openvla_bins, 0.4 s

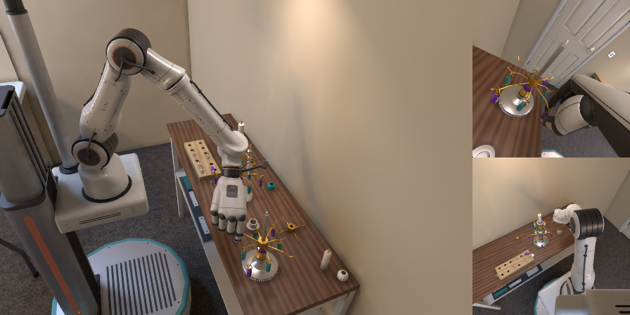R -8 253 1054, -8 85 51, 3 52 -86, 0, tips 29 52 176, 30 84 178, 8 57 91, -14 54 84, -30 54 77. Base. Camera 945, 3 -80 -60

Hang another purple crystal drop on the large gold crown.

129 130 128 128 128 128 0 128 128 128 128 128 128 128 128 128 128 128 128 128 128 128 128 128 128
